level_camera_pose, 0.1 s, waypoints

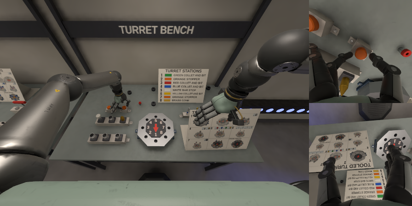R 263 397 240, 0 100 0, -100 0 0, 126, tips 0 -75 145, 23 74 147, 0 74 147, -23 74 147. L -260 684 531, 0 100 -1, 87 0 48, 40, tips 0 31 145, 23 -101 131, 0 -27 146, -23 -101 131. Base. Head 0 50. Camera 750, 0 77 64, 100 0 0
R566599310500600500400500500126t500500500i500500500m500500500r500500500 L435671383500600499587500548040t500500500i500500500m500500500r500500500 B500500500 E500500

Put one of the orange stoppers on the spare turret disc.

L435672383500600499588500548042t500498500i500497497m500498501r500497497 B501501500 E503495
